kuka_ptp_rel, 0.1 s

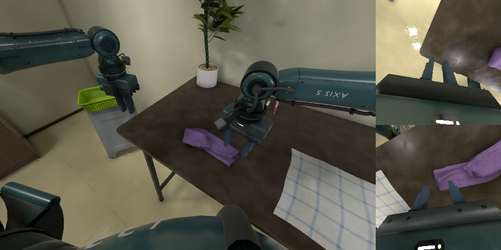R joints 100 23 -98 104 -82 84 -72, 411 -44 812, 0 0 -100, 48 88 0, 47. L joints 114 61 -111 100 102 -88 -148, 458 329 846, 0 -1 -100, -8 -100 1, 22. Torso joints 224. Base. Camera 109 21 1157, 71 19 -68, 26 -97 0

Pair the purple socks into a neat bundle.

R: PTP_REL {A1 -0.81, A2 0.63, A3 -0.11, A4 0.42, A5 -0.98, A6 -1.10, A7 -1.87}
